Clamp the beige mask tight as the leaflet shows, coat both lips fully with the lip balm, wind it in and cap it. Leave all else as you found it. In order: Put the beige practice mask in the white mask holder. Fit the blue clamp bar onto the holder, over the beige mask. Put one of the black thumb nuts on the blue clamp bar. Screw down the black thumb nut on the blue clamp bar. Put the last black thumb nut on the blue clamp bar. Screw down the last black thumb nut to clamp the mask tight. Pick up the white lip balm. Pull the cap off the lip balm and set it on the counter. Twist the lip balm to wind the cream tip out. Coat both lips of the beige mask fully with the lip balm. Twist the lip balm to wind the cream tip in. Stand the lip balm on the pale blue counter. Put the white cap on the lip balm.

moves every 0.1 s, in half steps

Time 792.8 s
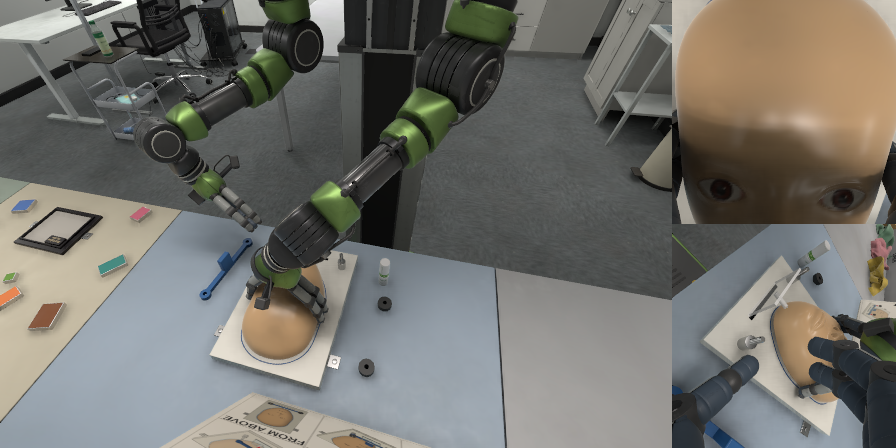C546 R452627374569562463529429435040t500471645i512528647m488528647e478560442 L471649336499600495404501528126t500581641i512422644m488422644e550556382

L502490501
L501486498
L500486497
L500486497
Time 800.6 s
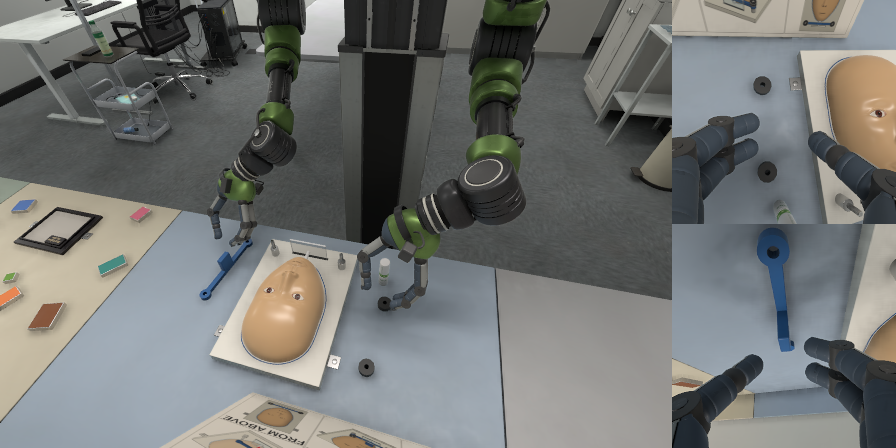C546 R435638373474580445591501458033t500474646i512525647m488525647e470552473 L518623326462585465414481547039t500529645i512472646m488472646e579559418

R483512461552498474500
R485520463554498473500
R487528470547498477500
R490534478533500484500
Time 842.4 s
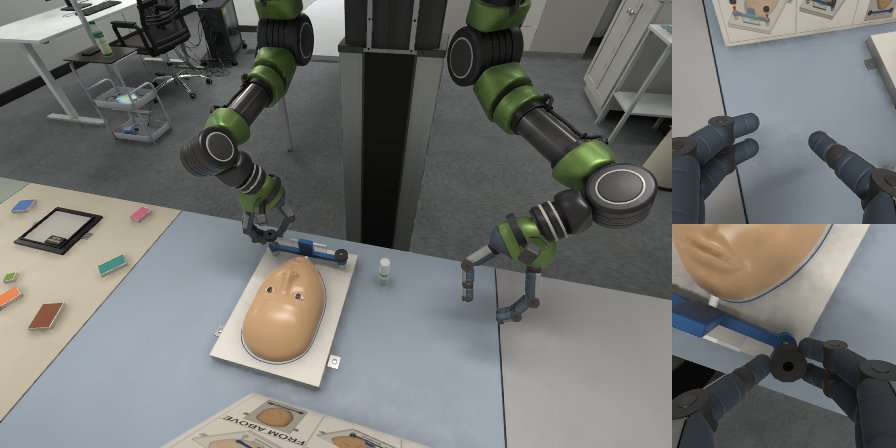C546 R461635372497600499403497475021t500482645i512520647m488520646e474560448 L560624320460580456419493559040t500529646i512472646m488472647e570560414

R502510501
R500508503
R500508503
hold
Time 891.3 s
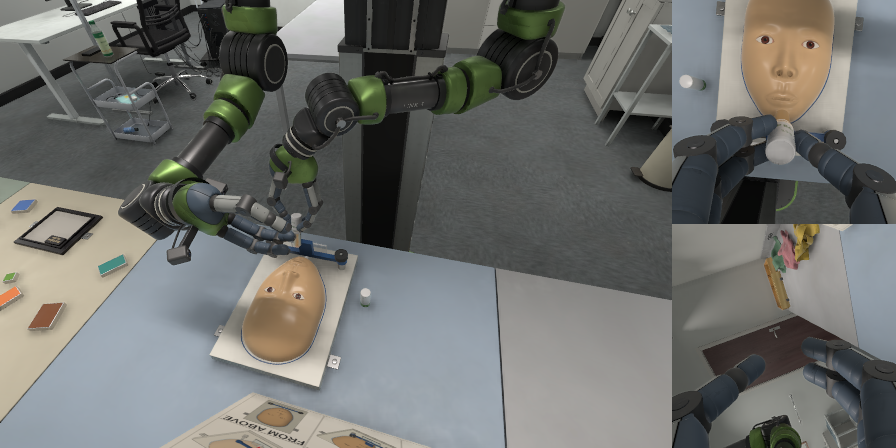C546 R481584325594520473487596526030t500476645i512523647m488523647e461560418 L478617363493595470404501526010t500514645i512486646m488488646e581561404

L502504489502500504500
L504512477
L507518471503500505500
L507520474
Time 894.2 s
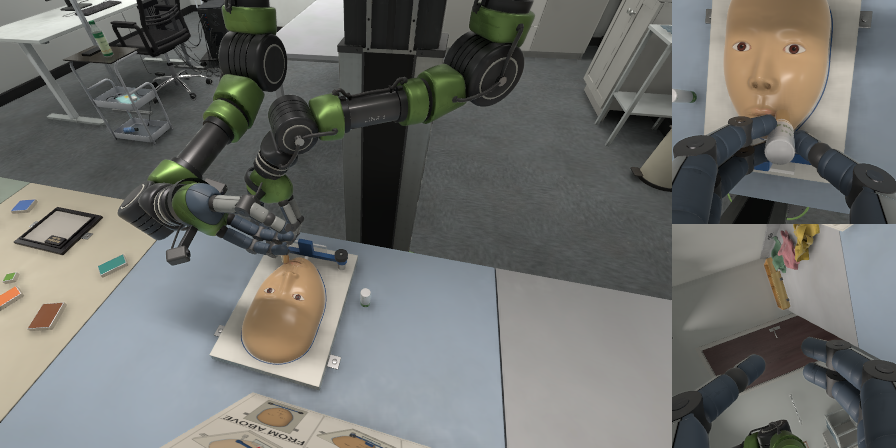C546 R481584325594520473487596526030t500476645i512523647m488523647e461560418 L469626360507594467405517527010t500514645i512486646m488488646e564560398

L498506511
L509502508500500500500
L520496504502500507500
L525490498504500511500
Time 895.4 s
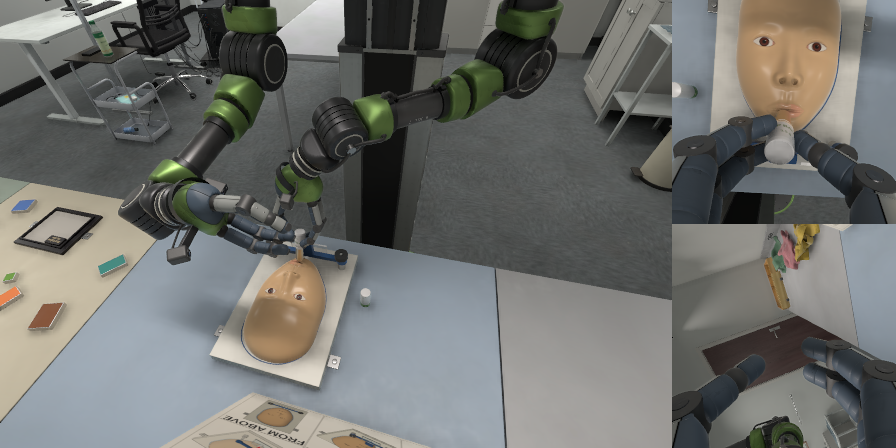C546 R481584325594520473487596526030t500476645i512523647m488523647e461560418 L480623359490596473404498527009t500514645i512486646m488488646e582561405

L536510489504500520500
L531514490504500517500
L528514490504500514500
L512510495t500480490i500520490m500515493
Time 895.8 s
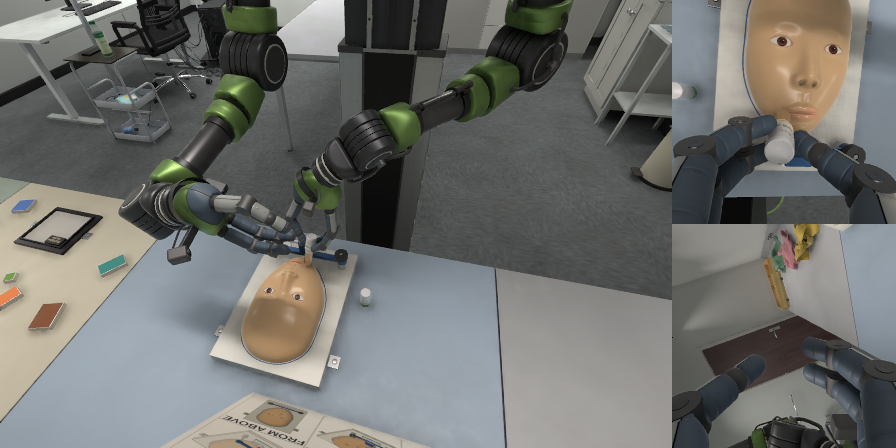C546 R481584325594520473487596526030t500476645i512523647m488523647e461560418 L485625357479595475405486527009t500513645i512486646m488488646e587560409

L496500502499500502500t500485494i500516493m500511496
L479492508498500493500
L471488512495500488500
L467488513496500483500t500484493
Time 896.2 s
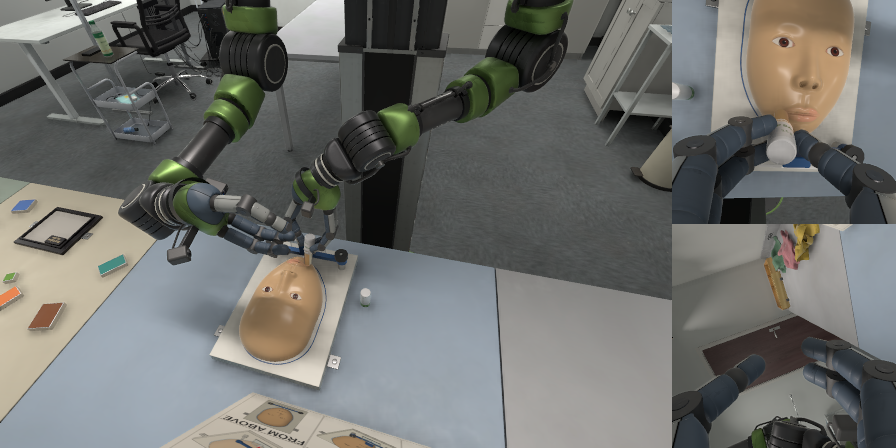C546 R481584325594520473487596526030t500476645i512523647m488523647e461560418 L484625357480595475405487527010t500514645i512486646m488488646e586560408

L466490515495500482500t500482492i500517493m500512495
L461492514493498481500t500480491i500519492m500514494
L461496514493498478500t500477489i500520491m500516493
L460500512493500478500t500476487i500521490m500517492
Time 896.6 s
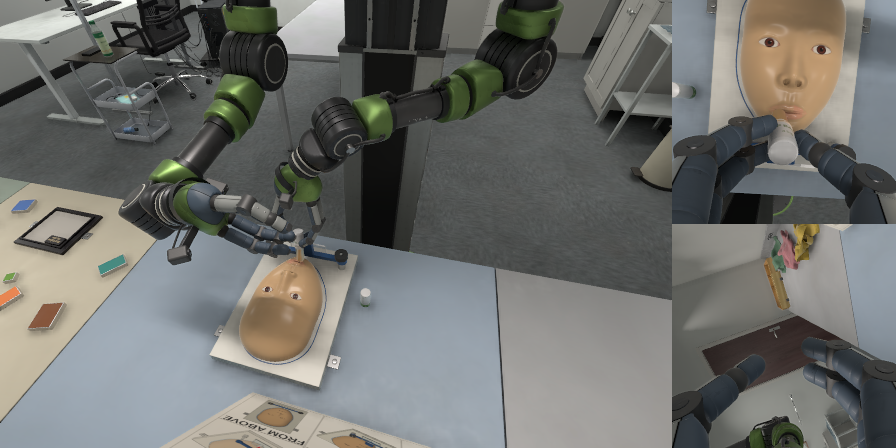C546 R481584325594520473487596526030t500476645i512523647m488523647e461560418 L479623359490595472404497527010t500514645i512486646m488489646e579561403

L460506512494500479500t500476488
L464510511494500479500t500477488
L467512511495500482500t500480490i500520491m500515493
L472514507495500482500t500478489
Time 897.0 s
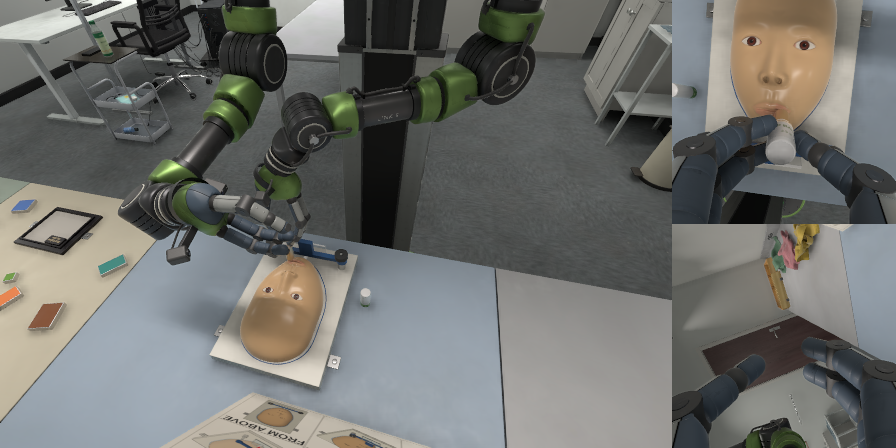C546 R481584325594520473487596526030t500476645i512523647m488523647e461560418 L472625361503595468404512526009t500514645i512486646m488489645e569561400

L475512507496500486500t500479490m500515494
L482508503496500489500t500484494i500516494m500511496
L493502496t500484493
L505496491500500500500i500516493
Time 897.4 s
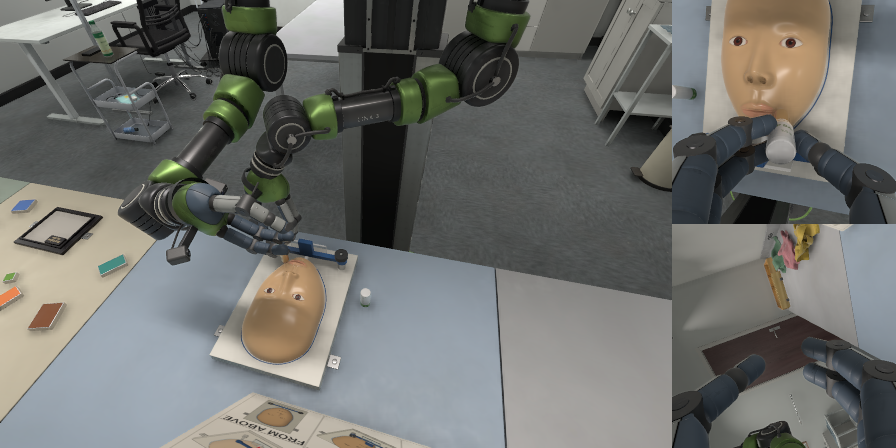C546 R481584325594520473487596526030t500476645i512523647m488523647e461560418 L468626361510594466405519526010t500514645i512486646m488488646e562560398

L516492490503500505500
L524488491504500511500
L528486490504500514500
L532486491504500517500
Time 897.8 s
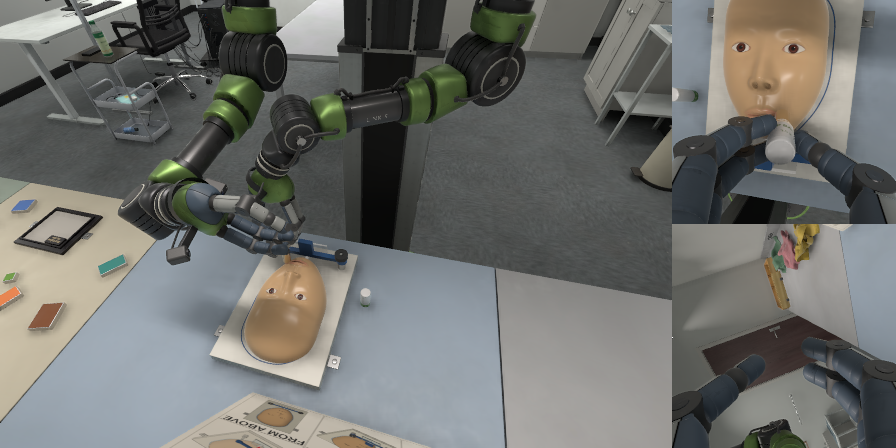C546 R481584325594520473487596526030t500476645i512523647m488523647e461560418 L471625360506595468405515526010t500514645i512486646m488488646e567561399

L536486489504500520500
L539490489506500521500t500482491i500518492m500513494
L542492489506500521500t500479490i500520491m500515493
L542498489506500521500t500477489i500522490m500517492
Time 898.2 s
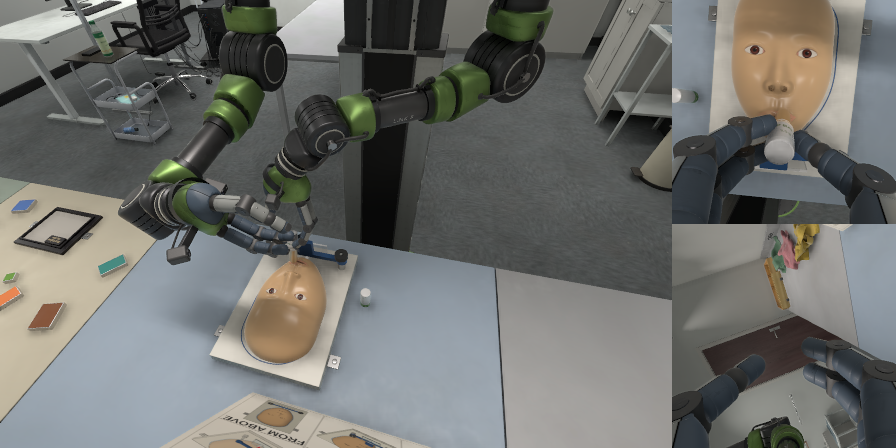C546 R481584325594520473487596526030t500476645i512523647m488523647e461560418 L477623358495596471404503527009t500513644i512486646m488488646e576561402

L542502489506500521500
L538508491506500521500
L536512492506500521500
L532514494505500518500
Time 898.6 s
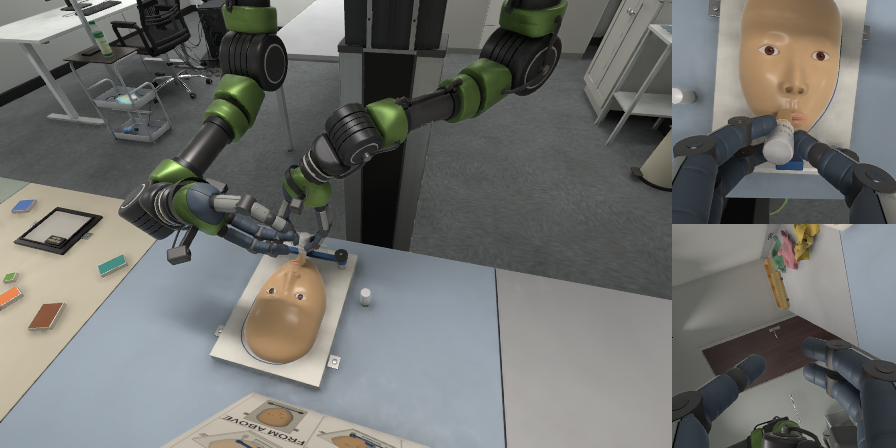C546 R481584325594520473487596526030t500476645i512523647m488523647e461560418 L482623356483595474404490527009t500513644i512486646m488488646e584560407

L529518494504500514500
L515514498
L496502502500500500500t500480490i500521490m500515493
L481492507498500493500t500485494i500517493m500511496
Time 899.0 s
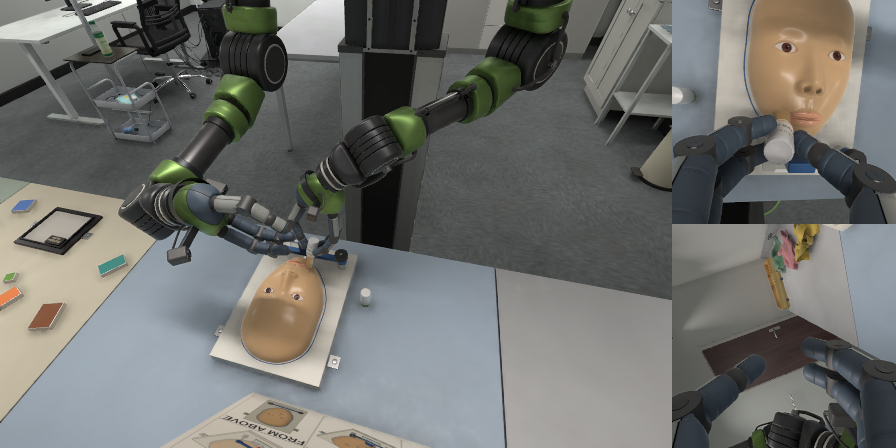C546 R481584325594520473487596526030t500476645i512523647m488523647e461560418 L486626355477594476405484526009t500513644i512486646m488488646e587560409

L471486509495500488500t500484493i500518492m500512495
L467488511493500483500t500485494i500517493m500511496
L464488511495500482500t500483492i500517492m500512495
L461492511494500479500t500480491i500519492m500514494
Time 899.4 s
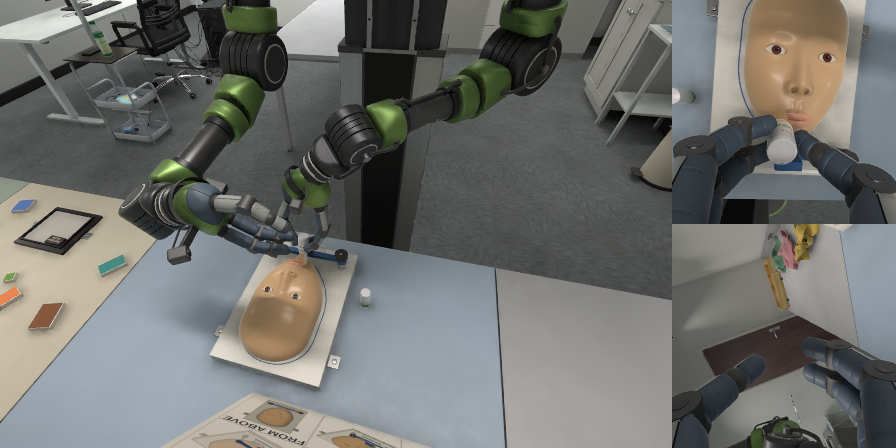C546 R481584325594520473487596526030t500476645i512523647m488523647e461560418 L482624356484595473404491527010t500514645i512486646m488488646e582561405

L458496511494500479500t500478489i500521490m500516493
L460500512493500478500t500477488
L460506512494500479500m500516493
L464510514494500479500t500479490i500520491m500514494
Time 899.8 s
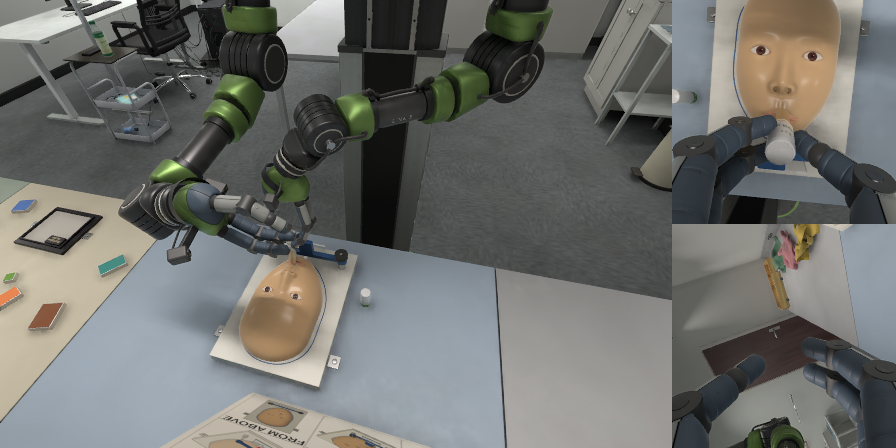C546 R481584325594520473487596526030t500476645i512523647m488523647e461560418 L474623358497595470404506527009t500513644i512486646m488489646e573561401

L470512513494500479500t500481491i500519492
L478512513496500483500t500483493i500517493m500512495
L488508508496500489500
L498492506498500499500t500484493i500516493m500511495
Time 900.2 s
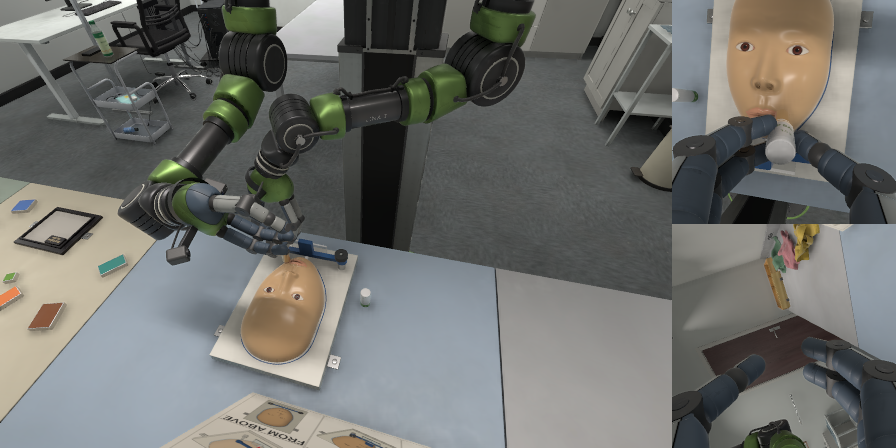C546 R481584325594520473487596526030t500476645i512523647m488523647e461560418 L470625360507594467405516526009t500514645i512486646m488489646e565561399

L512472508500500506500m500511496
L533456513505500515500
L558452522507500525500
L564458521509500526500
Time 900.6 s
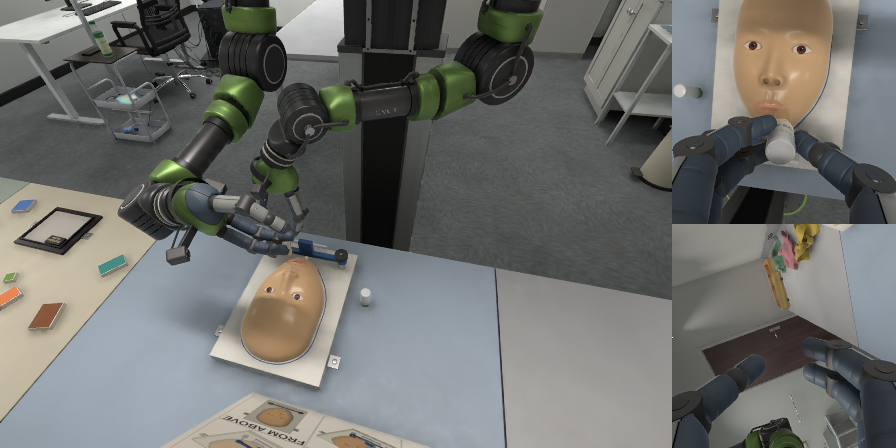C546 R481584325594520473487596526030t500476645i512523647m488523647e461560418 L473620362501595469404510527010t500514645i512486646m488488646e572561401

L546474517504500520500t500481491i500518492m500513494
L522486509502500510500t500479490i500520491m500515493
Lt500484493i500516493m500511495
hold
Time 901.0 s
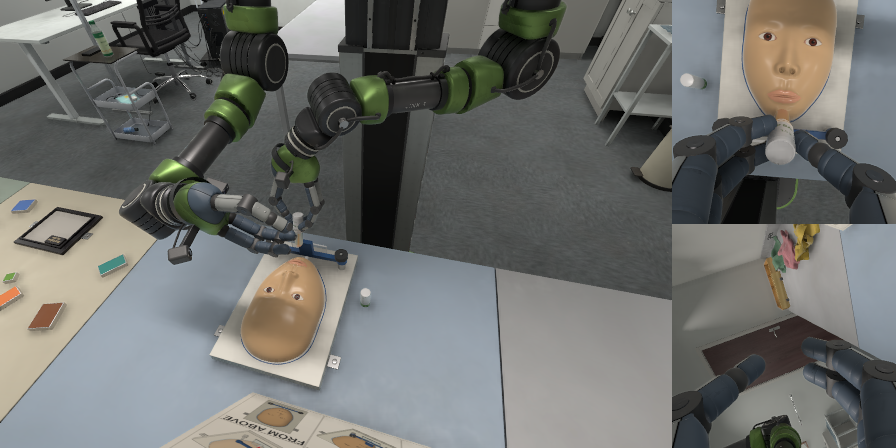C546 R481584325594520473487596526030t500476645i512523647m488523647e461560418 L479616364493595471404501527009t500514645i512486646m488489646e581561404

hold
hold
hold
R514500505497494495500t500499500i500501500m500501500 L515488495499504510500
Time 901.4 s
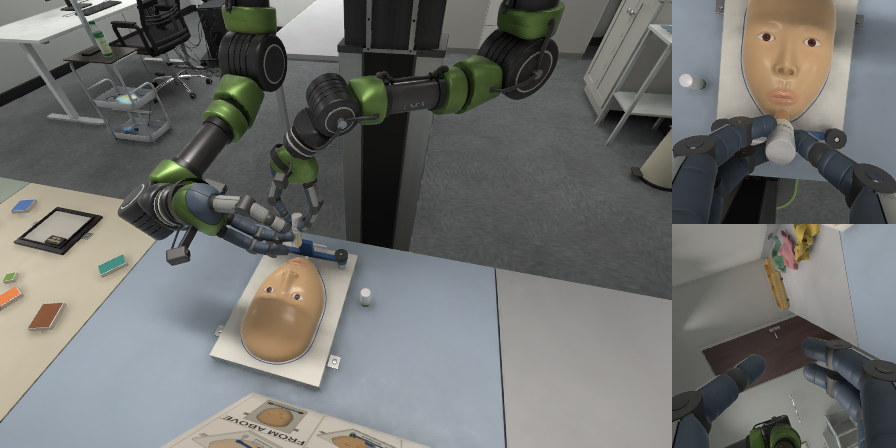C546 R481584325594520473487596526030t500476645i512523647m488523647e461560418 L479617364493596471404501527010t500514645i512486646m488489646e581561404

R526504507494488489500 L529476488500510521500
R537506509492480482500 L550460477499516534500
R545506513490478481500 L565446472494520546500
R545502516493482483500 L580434464489518557500
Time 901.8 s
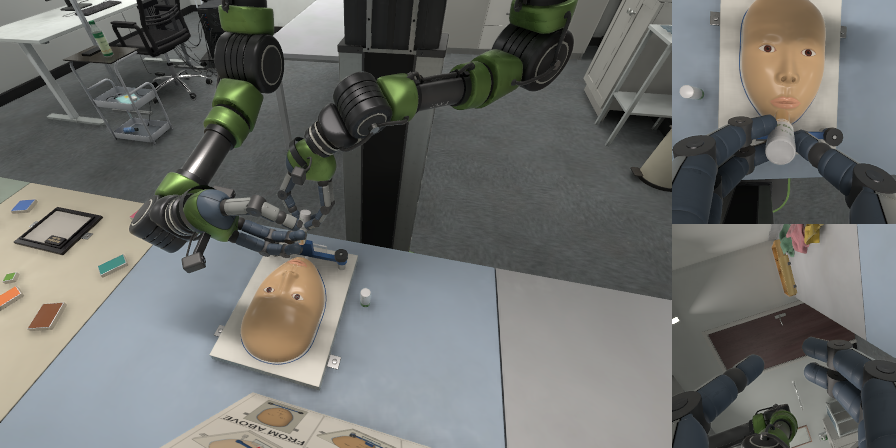C546 R486585327597511481493597522032t500475645i512523647m488523647e460559414 L485611361476593472407486534010t500514645i512486646m488489646e591559410

R538500517 L588424460483514568500t500481491i500518492m500513494
R526498515 L590418459476506572500t500479490i500520491m500515494
L585418458472500574500t500477488i500522490m500516493
L577424458468494576500
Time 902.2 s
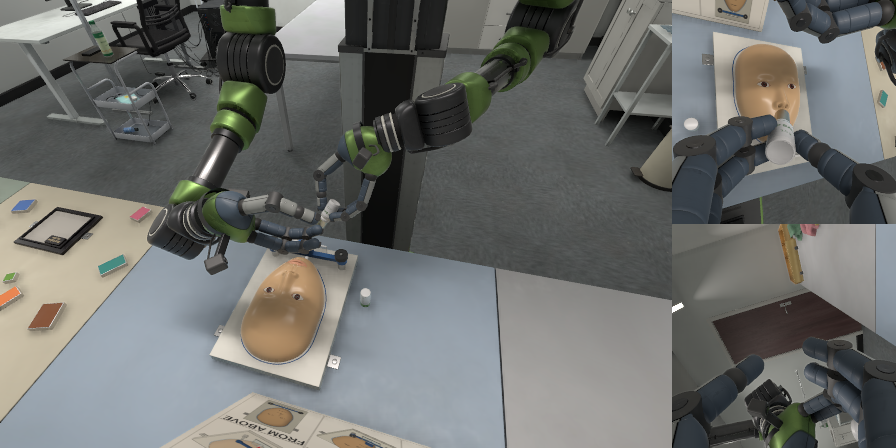C546 R491585329599507485496598520032t500475645i512524647m488524647e461559413 L498598354441573466421457543009t500514645i512486646m488489646e599553432

L567432458466490574500
L553442458466488569500
L541452459467488564500
L527464460471492554500
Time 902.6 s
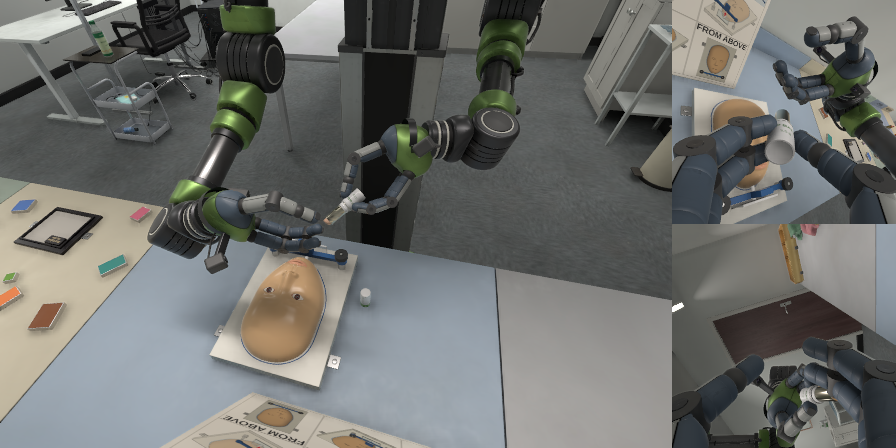C546 R491585329599507485496598520032t500475645i512524647m488524647e461559413 L507588348423542453437439548009t500513644i512486646m488489646e588550443

L517474462475494547500
L508484467481498537500t500480490i500520491m500514494
L501492474486500528500t500485494i500516493m500510496
L498496485493500517500
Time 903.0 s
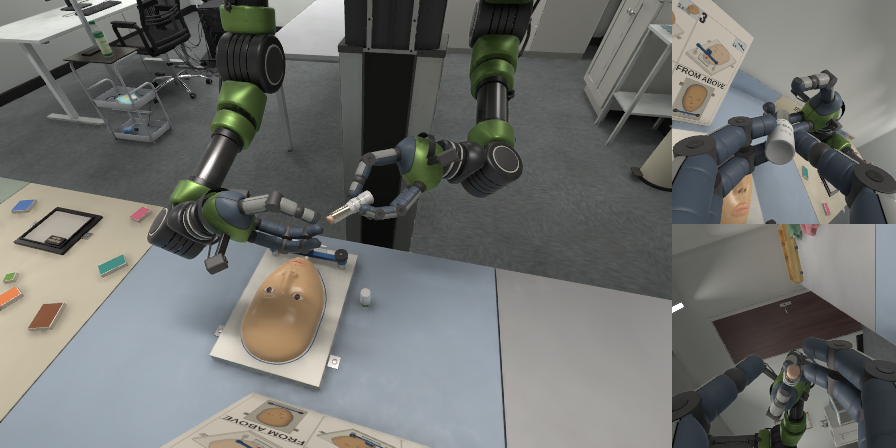C546 R491585329599507485496598520032t500475645i512524647m488524647e461559413 L509584341416512447454431556009t500514645i512486646m488489646e583554437

hold
Lt500484493
hold
hold
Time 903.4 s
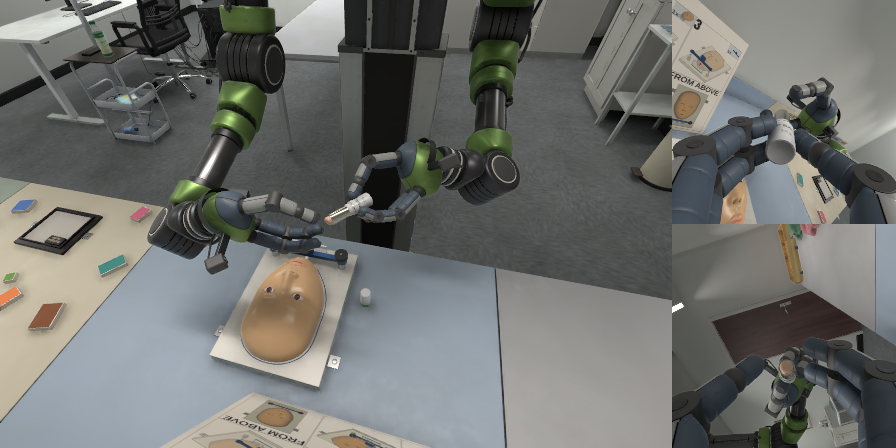C546 R491585329599507485496598520032t500475645i512524647m488524647e461559413 L509583340416508446457430557010t500514645i512486646m488489646e583554435

hold
R513498509
R528498517500498500500t500503500i500498500m500497500
R540498524t500503499i500497499m500497499
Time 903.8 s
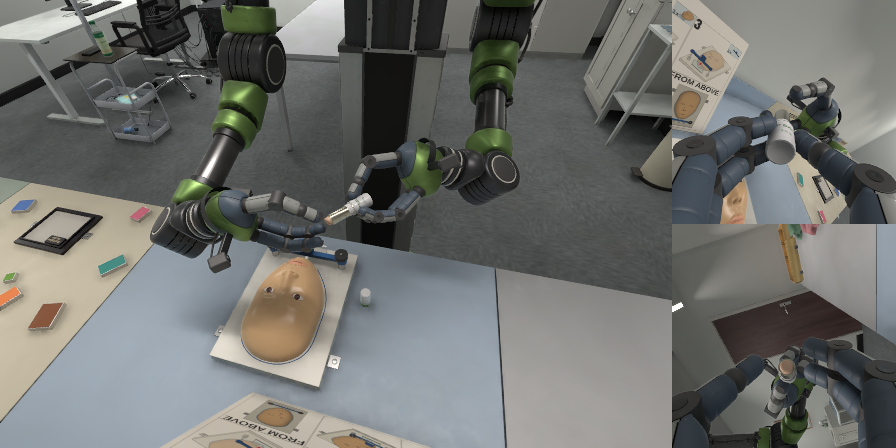C546 R492585329599507485496598520032t500475645i512523647m488524647e462559415 L509583340416508446457430557010t500514645i512486646m488489646e583554435

R538496526t500502500i500498500m500498500
R534496525t500502499i500497499m500498499
R525496520t500499500i500499500m500501500
R516498512t500500501m500500501
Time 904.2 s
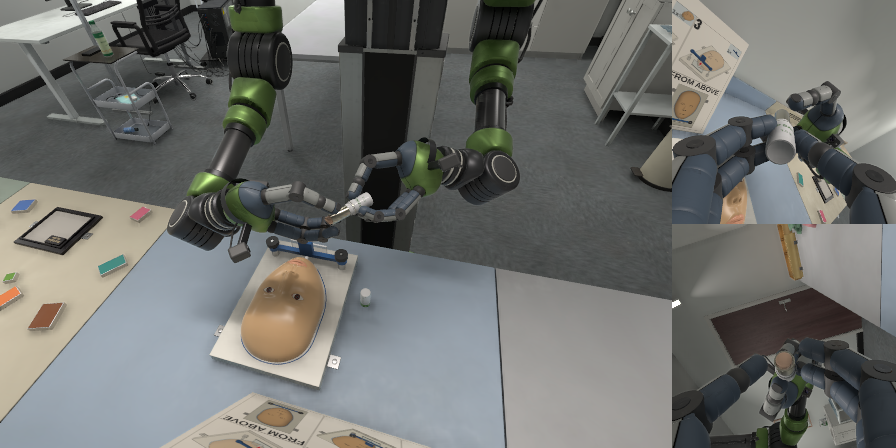C546 R498584334599507486496598520026t500478645i512520646m488521646e465560420 L509583340416508446457430557010t500514645i512486646m488489646e583554435

Rt500500501m500500501
hold
Rt500504500i500496500m500495500
Rt500505500i500495500m500494500
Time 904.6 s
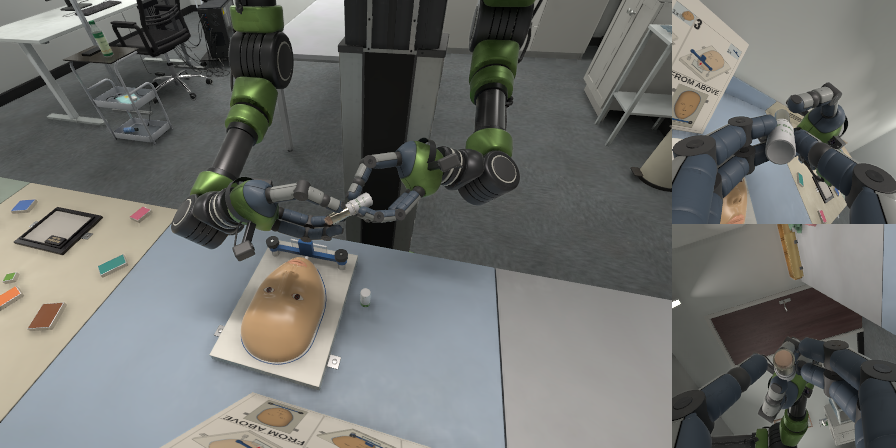C546 R499584334599507486496598520025t500478646i512520647m488520647e465560420 L509583340416508446457430557010t500514645i512486646m488489646e583554435

Rt500505500m500494500
Rt500505500i500495500m500494500
Rt500505500i500495500m500494499
Rt500505500i500495500m500494499
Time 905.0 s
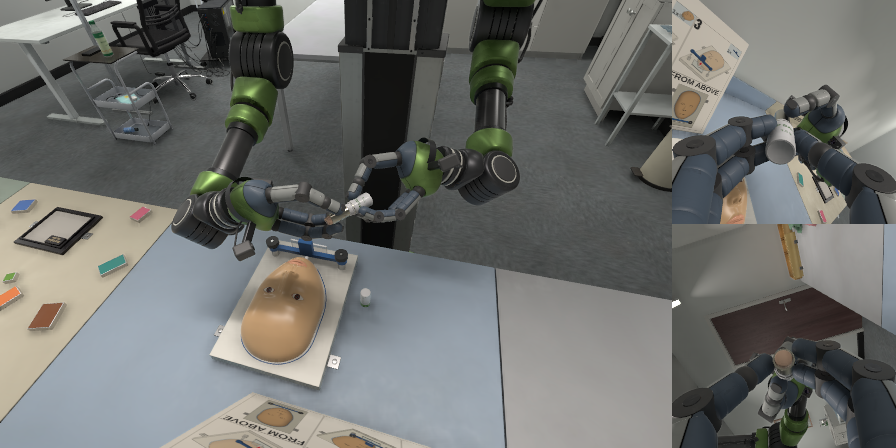C546 R499584334599507486496598520013t500484646i512514647m488513647e465560420 L509583340416508446457430557010t500514645i512486646m488489646e583554435

Rt500501500i500495500m500499500
Rt500502499i500499499m500498499
Rt500506497i500497498m500496498
Rt500510496i500495497m500493497
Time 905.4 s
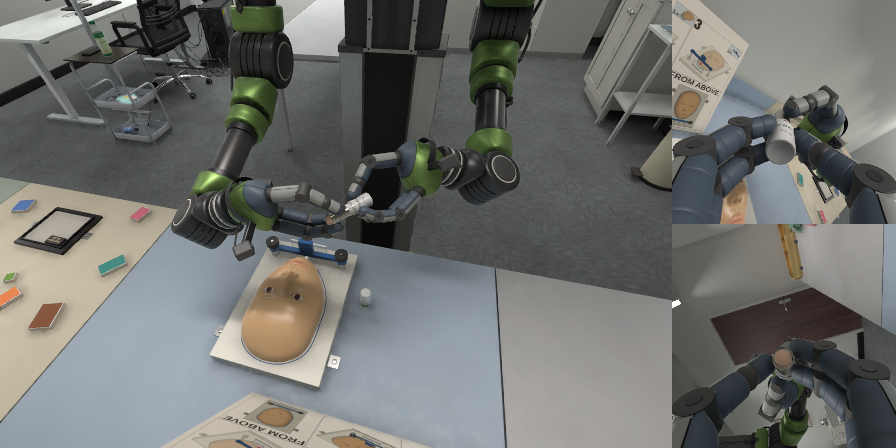C546 R499584334599507486496598520011t500485646i512513647m488513647e465560420 L509583340416508446457430557010t500514645i512486646m488489646e583554435

Rt500510496i500494498m500492497
hold
Ri500494498
Rt500508497
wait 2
L502498501481502488500
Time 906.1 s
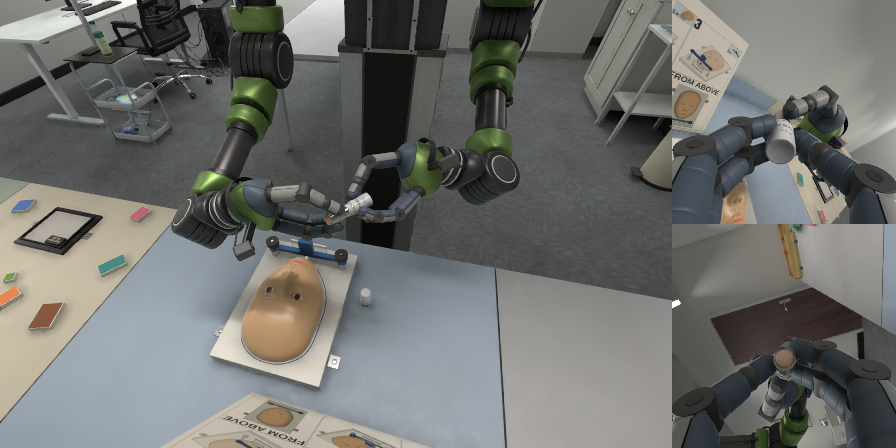C546 R499584334599507486496598520009t500486645i512512646m488512647e465560420 L509583340416508446457430557010t500514645i512486646m488489646e583554435

L500500503459504474500
L500500503432506459500
L500500503417508449500
L500500503407508442500
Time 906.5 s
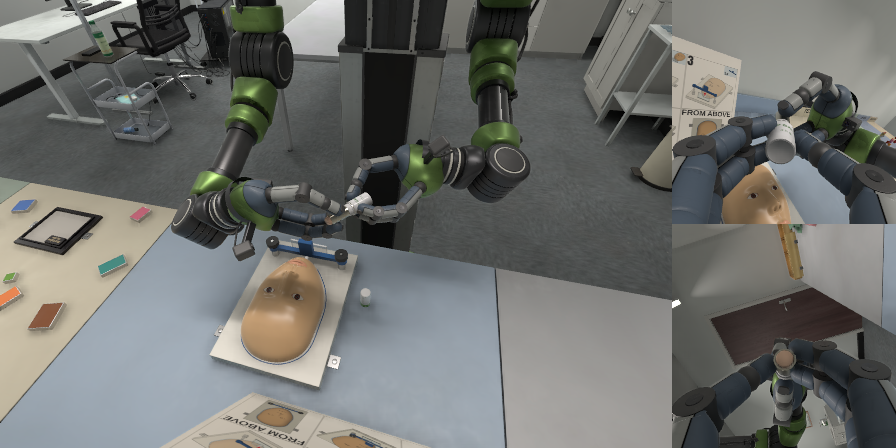C546 R499584334599507486496598520009t500486645i512512646m488512647e465560420 L509583340416508446448460575010t500514645i512486646m488489646e581555435

L500500503403508438500t500482492i500517493m500511496
L503500503401508437500t500480490i500519491m500513494
L503500503401510437500t500478488i500521490m500515493
L503502503401510437500t500477488i500522490m500516493
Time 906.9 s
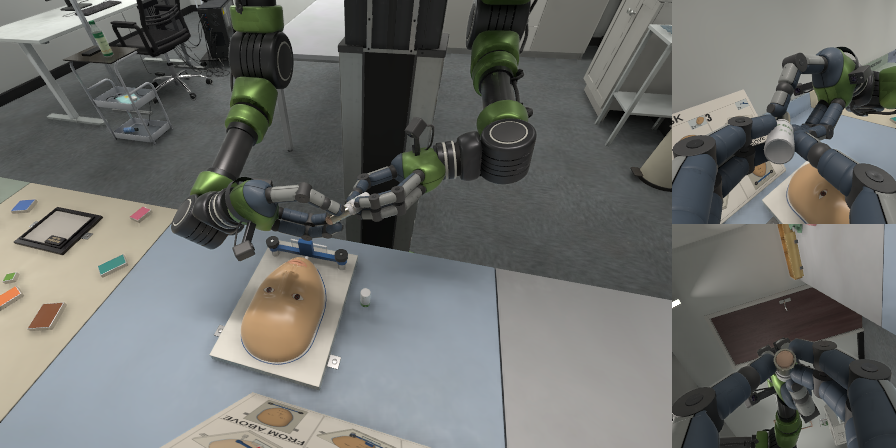C546 R499584334599507486496598520009t500486645i512512646m488512647e465560420 L509584340416508446451533580009t500513644i512486646m488489646e582554437

L502502501403510438500
L502500501403508438500
L502500501403508438500
L503500503401508437500
